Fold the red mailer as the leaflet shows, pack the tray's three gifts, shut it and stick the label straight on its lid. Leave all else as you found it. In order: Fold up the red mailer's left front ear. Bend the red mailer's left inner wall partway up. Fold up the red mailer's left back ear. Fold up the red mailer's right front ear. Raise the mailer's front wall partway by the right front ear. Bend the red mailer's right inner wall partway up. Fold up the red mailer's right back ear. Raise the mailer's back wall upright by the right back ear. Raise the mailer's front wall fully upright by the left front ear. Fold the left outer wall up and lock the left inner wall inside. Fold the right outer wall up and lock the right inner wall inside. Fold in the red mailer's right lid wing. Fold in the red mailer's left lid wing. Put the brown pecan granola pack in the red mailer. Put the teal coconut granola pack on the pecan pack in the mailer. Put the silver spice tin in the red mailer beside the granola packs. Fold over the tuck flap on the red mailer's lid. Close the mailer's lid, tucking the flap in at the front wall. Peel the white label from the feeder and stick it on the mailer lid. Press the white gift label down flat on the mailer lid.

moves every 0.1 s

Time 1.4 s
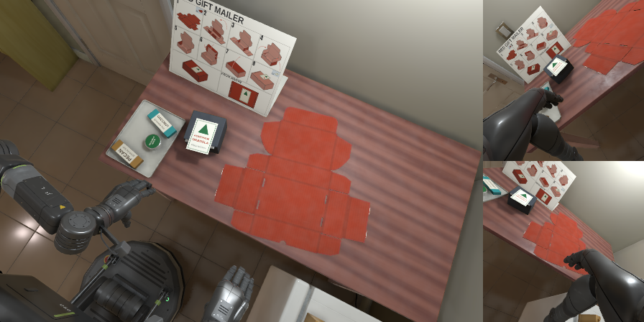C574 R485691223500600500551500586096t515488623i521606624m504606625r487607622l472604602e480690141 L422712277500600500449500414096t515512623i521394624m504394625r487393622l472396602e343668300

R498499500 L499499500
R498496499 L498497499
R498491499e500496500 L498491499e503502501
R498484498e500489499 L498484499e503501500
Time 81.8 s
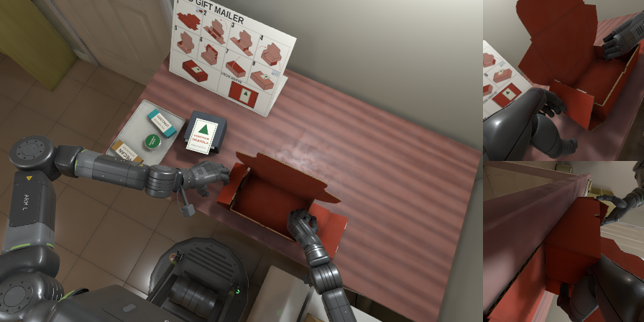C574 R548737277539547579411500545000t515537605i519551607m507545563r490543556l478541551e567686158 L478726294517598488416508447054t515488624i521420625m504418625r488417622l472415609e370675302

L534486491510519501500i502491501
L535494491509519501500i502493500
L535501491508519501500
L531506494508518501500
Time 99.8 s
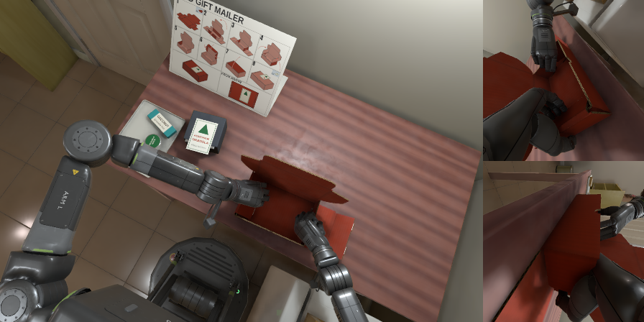C574 R553740273539558571412500548000t517536606i520550605m507548566r490543556l478541551e571677161 L503735289505596528404497529046t515483625i521422626m504421625r488423621l472424609e409657306

L499512506517507498500t500496500i500499500r500505500l500506500
L500511505518504497500t500496500r500505500l500506500
R502507504499500501500 L501508504518502496500t500496500r500505500l500506500
L500506504517501493500t500496500r500505500l501505500
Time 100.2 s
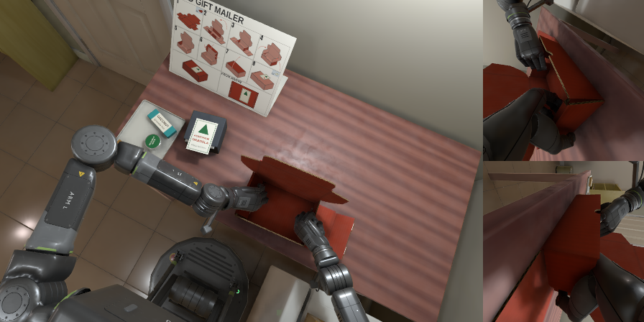C574 R553740273539558571412500548000t517536606i520550605m507548566r490543556l478541551e571677161 L503739292513583554407492535042t515478624i521421626m504419625r488431621l472433609e409664305

R502506504 L499503505516502490500t500496500r500505500l501505500e489525498
L498501505513504489500t500496500r500505500l500505500e484522498
L497500505510506489500t499496500r500505500l500504500e480518499
Rm500498499 L497500505506505491500t499496500r500500499l500504500e481515499
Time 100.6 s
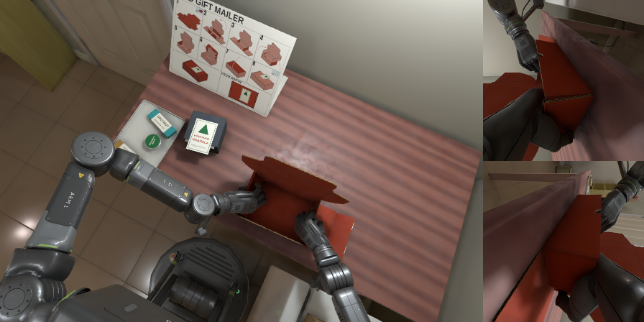C574 R554740273539559571412500548000t517536606i520550605m507548565r490543556l478541551e571676162 L503739293529570565408501540038t515473625i521420626m504419625r488434622l472439609e403674305

L496499504503504494500t500496500r500500499l500504500
L498499504502502498500t500496500l500504500
L499501503502499500500t500496500i500501500r500501500l500504500
L500504503504497501500t500496500i500501500r500501500l500505500
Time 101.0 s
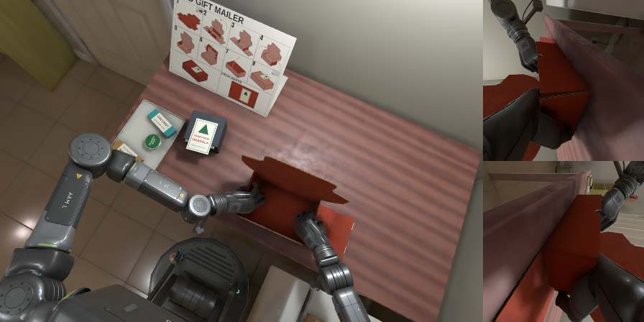C574 R554740273539559571412500548000t517536606i520550605m507548565r490543556l478541551e571676162 L502739294532567567409502541034t515468625i522419626m504419625r487433622l472443609e400676304

L500506503505496502500t500500499r500497500l500497500
Lt501485495i499509499m500504500r500492500l501479500
R500506503 L500502502501498500500t503470487i499518497m500509499
L500502502t505461479i499524495m500512498
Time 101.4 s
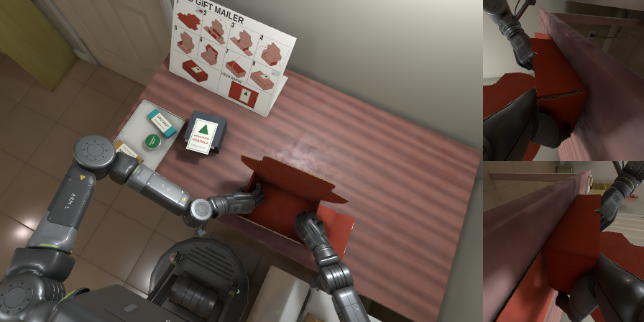C574 R554740273539559571412500548000t517536606i520550605m507548565r490543556l478541551e571676162 L502740294528565571407499537023t515463623i521426625m504424625r487426622l473427610e402678304

Li499517496m500508498r500500499
Lt505463479i499519495m500507498r500506499l500501500
hold
L501499501499505497500r500505499
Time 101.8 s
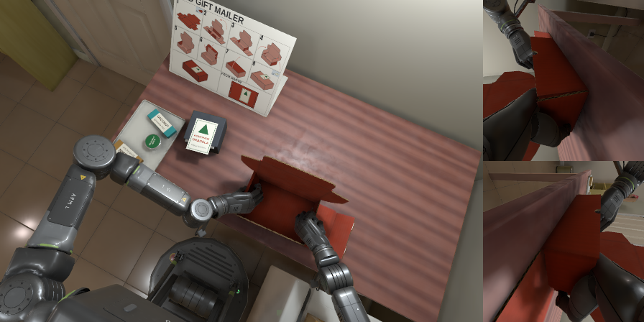C574 R554740273539559571412500548000t517536606i520550605m507548565r490543556l478541551e571676162 L501740295526565571407499536016t515461623i520428625m504430623r487430621l473424609e402678304

L500494503495511493500r500504499
L500493504495511493500r500502500
L501495502499505498500t505463478
L502499499502500501500i500517495r500498501
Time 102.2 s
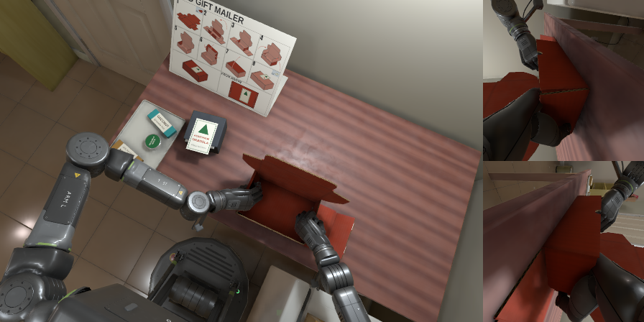C574 R554740274539559571412500548000t517536606i520550605m507548565r490543556l478541551e571676161 L502739296531567567409502540015t515460623i520429625m504431623r487433621l473424610e399676305

L503503498505498501500t505464479r500497501
L503505498505498501500r500497501
Li499519494r500499500
L503503498502500500500t504466479r500501500
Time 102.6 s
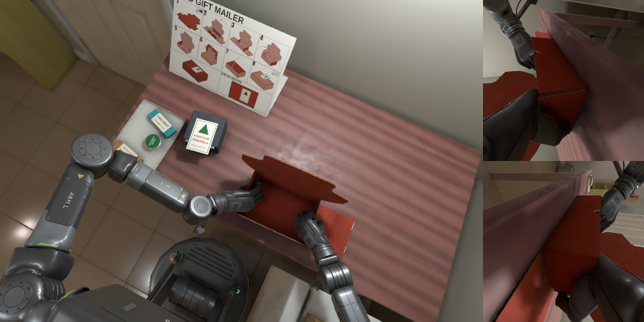C574 R554740274539559571412500548000t517536606i520550605m507548565r490543556l478541551e571676162 L501740296528566570407499538015t516459623i521428625m504430623r487430622l473424610e401677304

Lm500506498r500502499
hold
L503502499t504466480r500499500
L503500499501502498500r500500501
L502497499499504497500
L502495499498506496500
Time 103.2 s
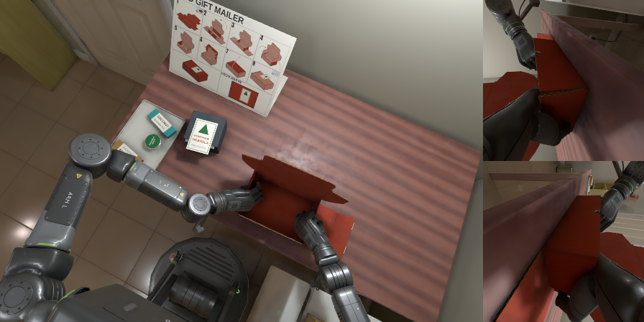C574 R554740274539559571412500548000t517536606i520550605m507548565r490543556l478541551e571676162 L501740296530567568408501540014t516459623i520429625m504430623r487431622l473424610e400677304

L502494498498507495500r500498500
L501494499498508493500t504465479i500517495
L500495498499508493500m500504499r500498500
L500497498500504497500i500515495m500503499r500501499
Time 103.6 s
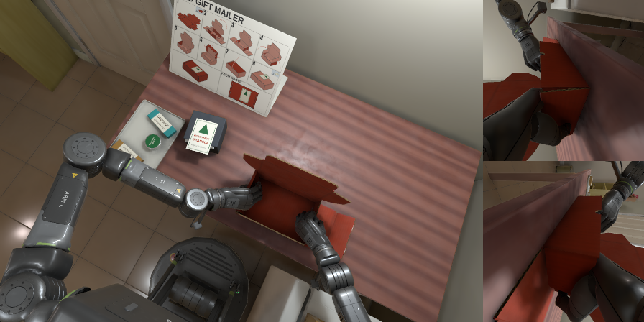C574 R554740274539559571412500548000t517536606i520550605m507548565r490543556l478541551e571676162 L502739296536567564410506544013t516460623i521431625m504432623r487429622l473424610e396677305

L501500497502500501500r500503499e507497501
L502503497505497502500r500503499
L503506497506496502500t503465479
L503505497505497501500t503463478i499520494m500507498r500504500
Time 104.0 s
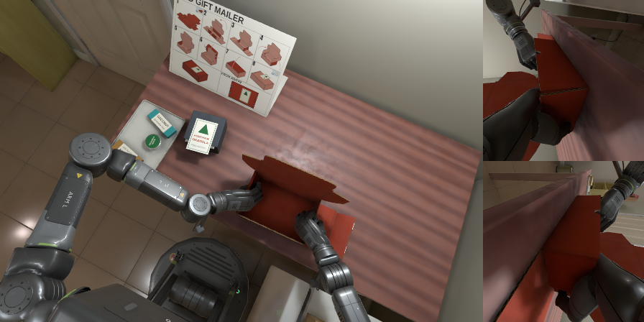C574 R554740274539559571412500548000t517535606i520549605m507548565r490543556l478541551e571676162 L502740296529566569408501538013t516458623i521429625m504431623r487432621l473424610e401676304

L503503499503499501500t503464479
L502503499
Ll500501500
hold
hold
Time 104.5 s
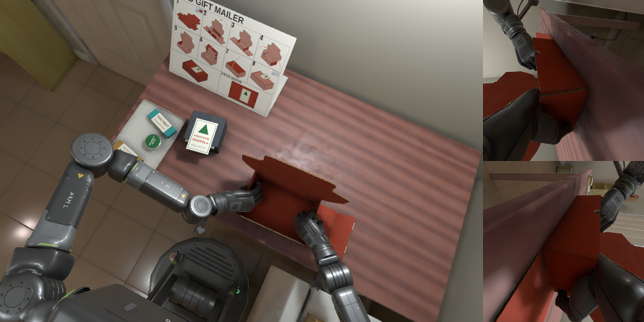C574 R554740274539559571412500548000t517535606i520549606m507548565r490543556l478541551e571676162 L502739295529566569408500538013t516458623i521430625m504431623r487433621l473425610e401676304

L504501500498499503500t500480491i500510498m500504499r500501500
L505499500493499506500t500499500i500500501m500501500r500499500
L506498499491499507500t500501500i500499500m500499500l500498500
L506498498491498506500t500500499i500498500m500497500r500498500l500497500
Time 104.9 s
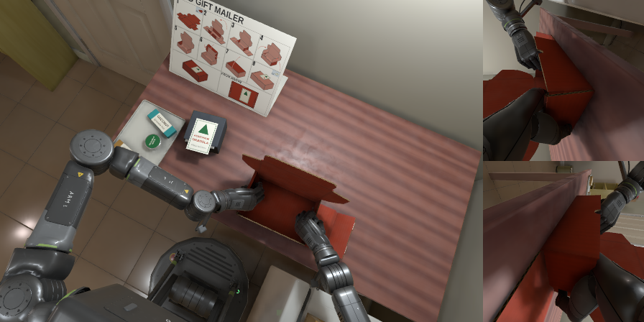C574 R554740274539559571412500548000t517536606i520549606m507548565r490543556l478541551e571676162 L502739295524573564407497538017t516463625i521430625m504432623r487433621l473425610e404671305

L505499498492499505500t500499499i500497500m500496501r500497500l500497500
L504500499494500503500t501497498i500497499m500496500r500497500l500497500
Li500497500m500499500l500499500
L501500499t502493498m500501500r500501500l500501500
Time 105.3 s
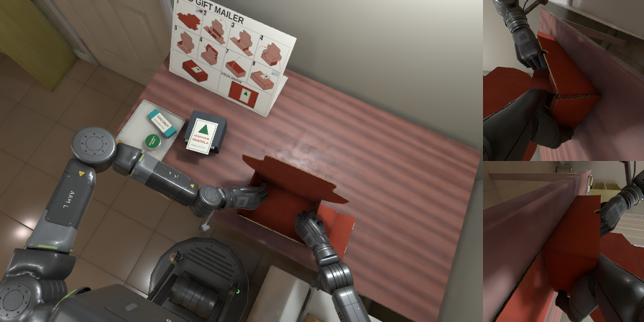C574 R554740274539559571412500548000t517536606i520549606m507548565r490543556l478541551e571676162 L504739294520579558407496537027t515469625i521426624m504428623r487430621l473421610e407668305

Lt502492497m500503500l500503500
Lt500499500i500499501m500502502r500504500
Lm500497502r500499500l500504500
Lt502482494i500508499m500501500l500504500
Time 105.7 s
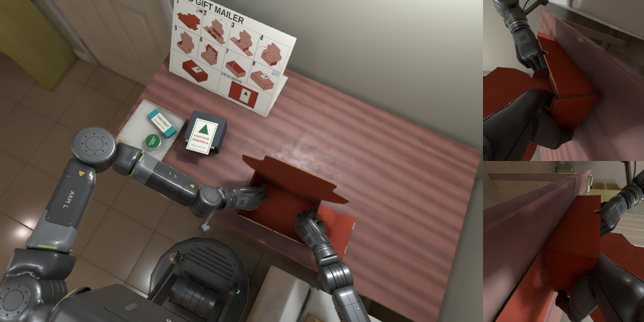C574 R554740274539559571412500548000t517536606i520549606m507548565r490543556l478541551e571676162 L504739294520579558407496537029t515470625i521423626m504429625r487432621l473425610e407668305

Lt504466485i500518496m501506498
Lt507457477i500523494m501510497
L502499499499500500500t507461478i499517495
Lt506463479i499518494m500508497r500502500l500502500
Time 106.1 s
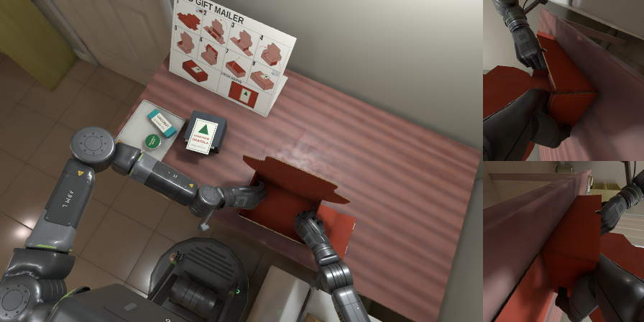C574 R554740274539559571412500548000t517535606i520549606m507548565r490543556l478541551e571676162 L503739295519579558407495537016t515462623i521431624m504432624r487430621l473428610e406668305

Lt506464480
L503500499499501499500
L502500499i500517495m500507498
L502499499499502499500t507465480m500507498
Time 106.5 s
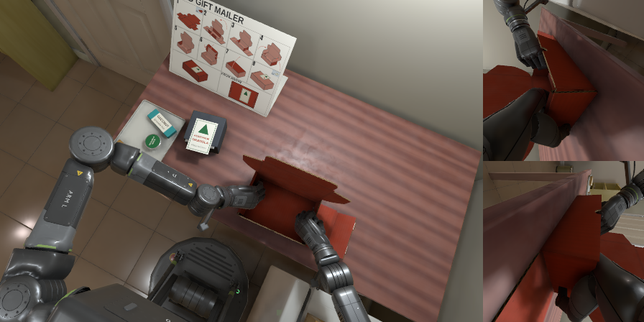C574 R554740274539559571412500548000t517535606i520549606m506548565r490543556l478541551e571676162 L502740295519580557407496537012t514460622i521432624m504433623r487432621l473429610e405668305

hold
hold
Li499516495m500507498
hold
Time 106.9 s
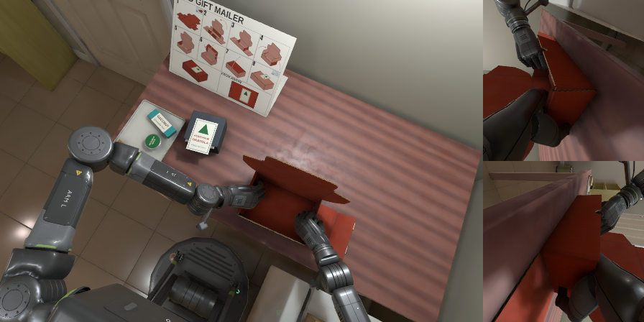C574 R554740274539559571412500548000t517535606i520549606m506548565r490543556l478541551e571676162 L502740295520580557408497538011t515459622i521433624m504433623r487432621l473429610e405668306

hold
Lt507467481
Lm501507497
hold
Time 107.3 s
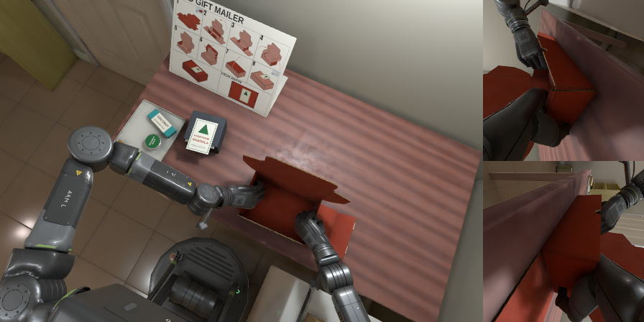C574 R554740274539559571412500548000t517535606i520549606m506548565r490543556l478541551e571676162 L502740295520580557408496538011t515459622i521433624m504434623r487432621l473429610e405668306

hold
hold
hold
hold
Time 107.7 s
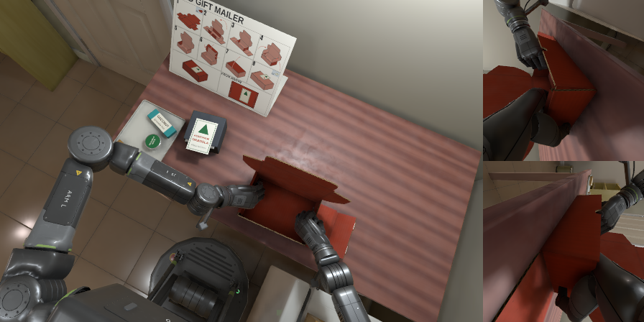C574 R554740274539559571412500548000t517535606i520549606m506548565r490543556l478541551e571676162 L502740295520580557407496538010t515459622i521434624m505434623r487432621l473429610e405668306

hold
hold
hold
L501499499504500497500m500507497
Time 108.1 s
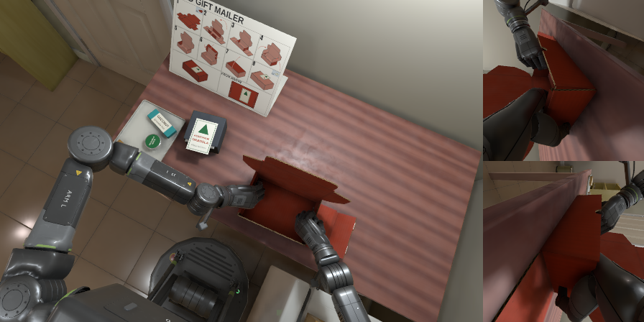C574 R554740274539559571412500548000t517535606i520549606m506548565r490543556l478541551e571676162 L502740295520580557407496538009t515459622i521434624m505434623r487432621l473429610e405668306

L499499501508499494500e493515498
L499499502509499493500t507468482i499516495m500510497r500503500l500503500
L500499502508499493500t507471484m500510497
L499500503507497495500m500511496
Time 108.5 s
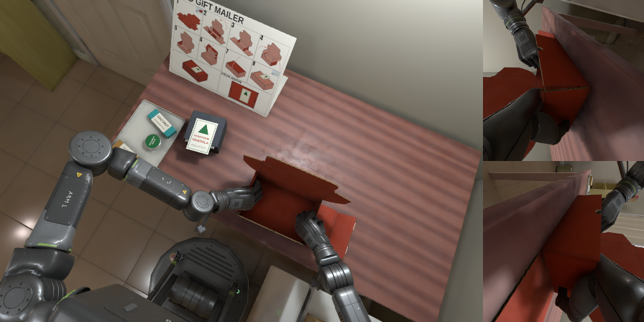C574 R554740274539559571412500548000t517535606i520549606m506548565r490543556l478541551e571676162 L501740296525571566407500536004t516454621i521436624m505435624r487433622l473432610e402674305

L499500504507496496500t506470483i499517494m500512495r501506498l500502500
L500502504508494498500m500513494l500502500
L500504504508493499500t505470482m499514494l500503499
L500506504507494499500
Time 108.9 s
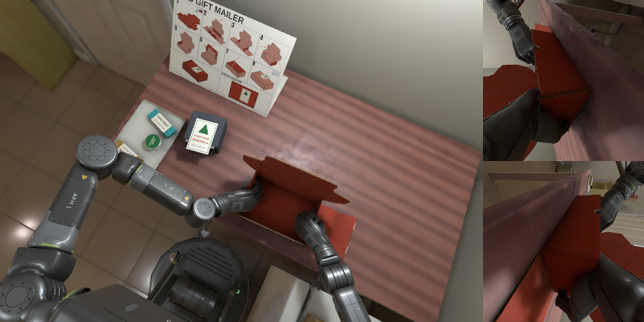C574 R554740274539559571412500548000t517535606i520549606m506548565r490543556l478541551e571676162 L501740296521567571404499529004t516454622i522436624m504435624r488433622l473433609e403678304

L500508505506496499500
L499510506506498499500
L499513507506498499500
L499514508507498499500t506467479m501510497
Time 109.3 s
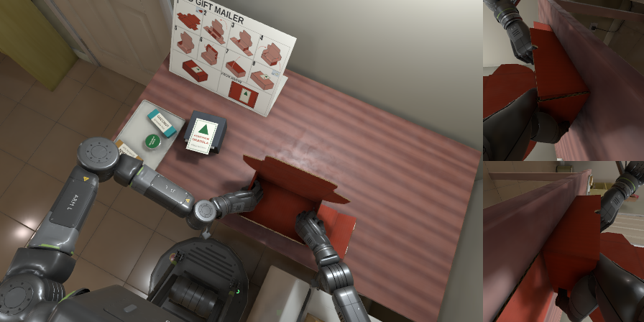C574 R554740274539559571412500548000t517535607i520549606m506548566r490543556l478541551e571676162 L502740296520567572404499527004t515455622i522437624m504435624r488433621l472433609e404679303

L499515509508498498500
L499516509
L499516509508499499500
hold
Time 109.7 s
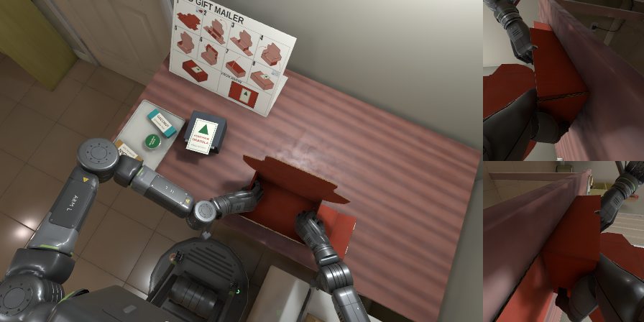C574 R554740274539559571412500548000t517535607i520549606m506548566r490543556l478541551e571676163 L502740296520566572404499527004t515455622i522437624m505435624r488433621l472433609e404680303

hold
Lt503482491i499508497m500505498r500503499l500501500
L498516509t501500500i500501500m500501500r500499500l500499500
L498516510509500498500t500501500i500499500m500499500
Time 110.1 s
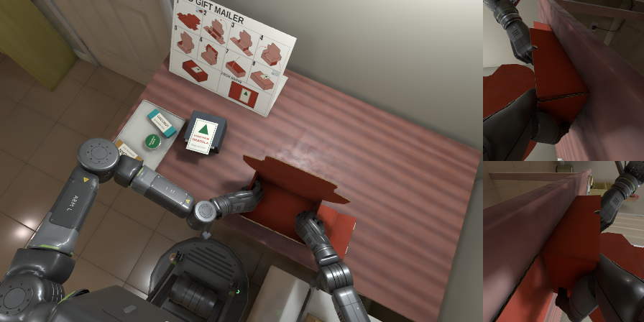C574 R554740274539559571412500548000t517535607i520549606m506548566r490543556l478541551e571676163 L502740296520566572404499528006t515457623i522437624m505435624r488432621l472433609e404680303

L497516510509499498500t500501500i500498500m500498500r500498500l500498500
L496517509509499499500t500501499i500497500m500497500r500497500l500497500
L496518509509499499500t500501499i500497500m500497500r500497500l500497500
Lm500499500r500499500l500499500
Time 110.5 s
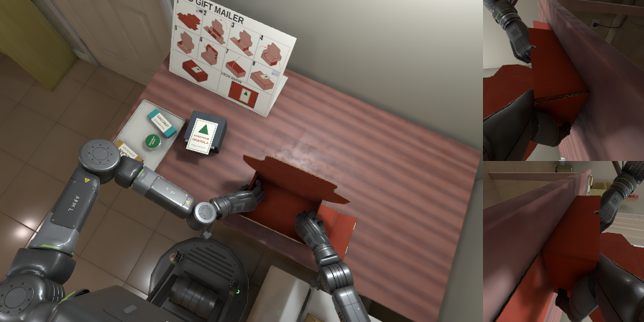C574 R554740274539559571412500548000t517535607i520549606m506548566r490543556l478541551e571676162 L503740296521563575404500527012t515460622i522433624m505431624r488429621l472430609e404681303

Li500501500m500501500r500502500l500501500
L494518507t499500500i500502500m500503500r500503500
Li500503500m500504500r500504500
Li500504500r500502500
Lt500501500
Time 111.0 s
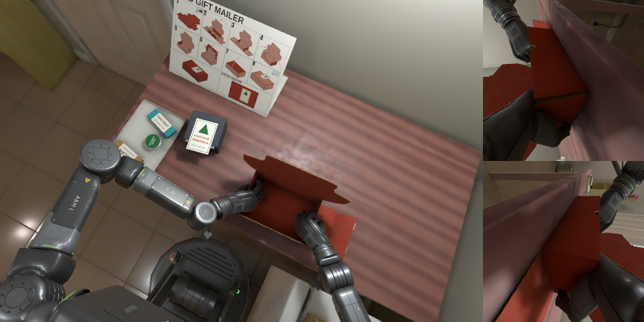C574 R554740274539559571412500548000t517535607i520549606m506548565r490543556l478541551e571676162 L503740297521563575404500527010t515460622i522436624m505434625r488433622l473431609e404681303

Lr500501500
R499505501t502513493i502491494m500499500 L495517506506500500500t500503502i499495501m499499500r500505500l500505500
R499504501t500501500i500499500m500500501 L496515505505500501500
R500502501t500499500i500501500m500500501 L498513505504500502500m499499501r500499500l500505500
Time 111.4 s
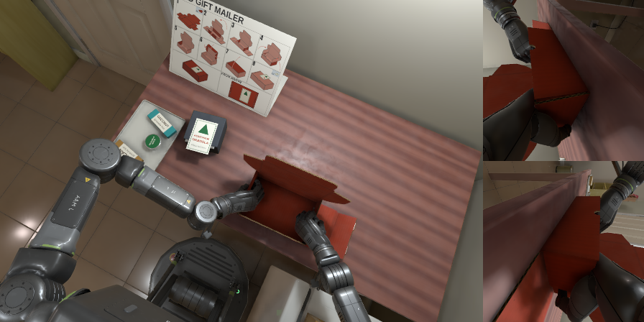C574 R554740274539559571412500548000t517534607i520549606m506548566r490543556l478541551e571676162 L503741296520565574404499528015t514463624i521432625m504434625r487435622l472435609e405680303

R500501501t500498500i500502500m500500501 L499511504504500502500t501498501r500499499l500505500e506501499
R500499501i500502500m500499500 L498509503504499502500m500499500l500499500e506503498
R500499501t500497500i499503501m500499500 L498509503504499501500t500496500i500499500l500499500e503506498
R500496502t500492499i498512501m500498503r500500503l500500502 Lt500495500
